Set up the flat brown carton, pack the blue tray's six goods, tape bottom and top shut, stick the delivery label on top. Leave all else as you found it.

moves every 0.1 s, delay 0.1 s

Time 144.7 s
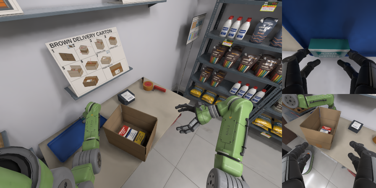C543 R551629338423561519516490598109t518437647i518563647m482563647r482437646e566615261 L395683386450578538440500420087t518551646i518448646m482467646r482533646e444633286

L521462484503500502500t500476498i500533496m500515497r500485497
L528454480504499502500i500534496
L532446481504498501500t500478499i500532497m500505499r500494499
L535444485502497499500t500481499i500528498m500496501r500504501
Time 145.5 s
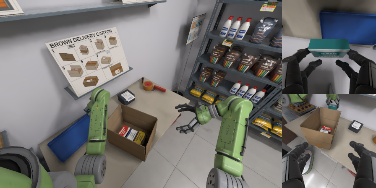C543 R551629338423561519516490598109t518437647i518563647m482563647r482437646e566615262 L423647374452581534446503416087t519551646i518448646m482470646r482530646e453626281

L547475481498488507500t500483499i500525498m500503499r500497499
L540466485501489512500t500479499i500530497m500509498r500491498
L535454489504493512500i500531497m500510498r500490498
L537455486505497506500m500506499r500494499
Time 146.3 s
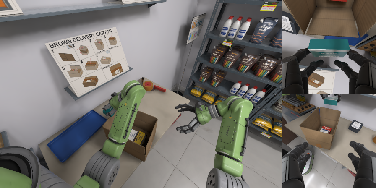C543 R551630338423561519516490598109t518437647i518563647m482563647r482437646e565616262 L460627356442574534457508410086t519550646i518448646m482475645r482526645e465618275

L521506483m500494501
Li500522499m500498500r500502500
Lt500483499i500525498m500503499r500497499
Lt500481499i500527498m500506499r500494499
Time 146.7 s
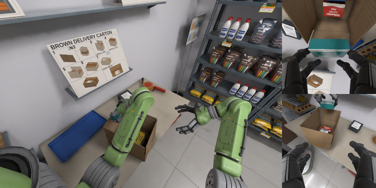C543 R551630338423561519516490598109t518437647i518563647m482563647r482437646e565617262 L465629352443575534457508410086t519551646i518448646m482471646r482530646e465617272

Li500528498m500506499r500494499
hold
L500499496t500482499i501526498m500500499r500500499
L500499497t499484499i501524498m500497500r500503500
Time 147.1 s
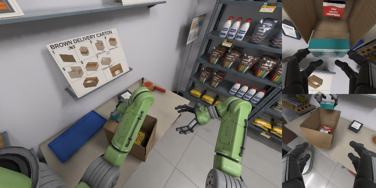C543 R551630338423561519516490598109t518437647i518563647m482563647r482437646e565617262 L465629352444575534457508410086t519550646i518448646m482476645r482524645e465617272

Lt499485500i501523499m500495501r500505501
Li501522499m500495501r500505501
Li501523499m500498501r500502501
L499502499499500500500t500483499i501525498m500502499r500498499
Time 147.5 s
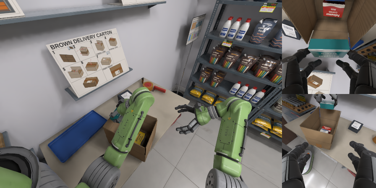C543 R551630338423561519516490598109t518437647i518563647m482563647r482437646e565617262 L465629352444575534457508410087t518551646i518448646m482471645r482529645e465617272

L499517499496500500500t500482499i501527498m500504499r500496499
L499535499494500500500m500504499r500496499
L499545499494500501500m500502500
L499546499496500501500i500526498r500499500
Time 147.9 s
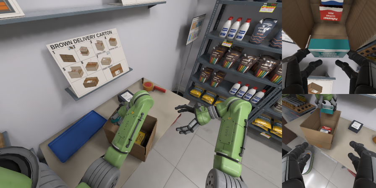C543 R551630338423561519516490598109t518437647i518563647m482563647r482437646e565617262 L465641352443577528457501410086t518550646i518448646m482475645r482525645e465620272

L500545499t500483499i500525498m500499500r500501500
L500545499i500524499m500498501r500502501
L500545498t500484500i500523499m500497501r500503501
L499544498
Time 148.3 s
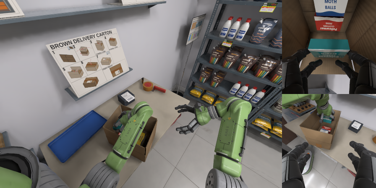C543 R551630338423561519516490598109t518437647i518563647m482563647r482437646e565617262 L465661352442577527458500409086t518550646i518448646m482473645r482527645e463627269

L499538499r500502500
L500530499r500501500
L500523499i500524498m500500499r500499499
L500518499t500483499i500525498m500501499
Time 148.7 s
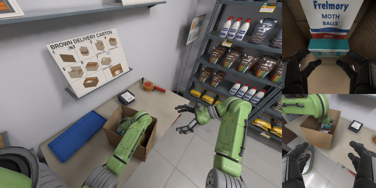C543 R551630338423561519516490598109t518437647i518563647m482563647r482437646e565617262 L465675352442577527458500409086t518550647i518448646m482472645r482528645e463631268

L499510499
Lm500501500r500499500
hold
hold
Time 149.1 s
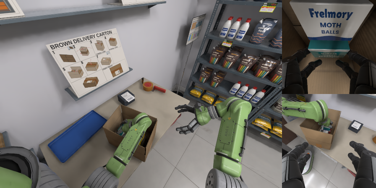C543 R551630338423561519516490598109t518437647i518563647m482563647r482437646e565617262 L465677352442577527457500410086t518550646i518448646m482473645r482527645e462632268

hold
hold
L500499500
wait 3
L500500499t500492500i500513500
Lt500499500i500500501
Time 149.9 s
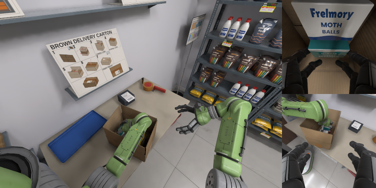C543 R551630338423561519516490598109t518437647i518563647m482563647r482437646e565617262 L465677352443577527457500410086t518550646i518448646m482473645r482526645e462632268

Lt500501500i500499500m500499500r500501500
Lt500502500i500499500m500498500r500502500
L499499499t500502500i500499500m500497500r500503500
L499498499t500503500i500498500m500496500r500504500
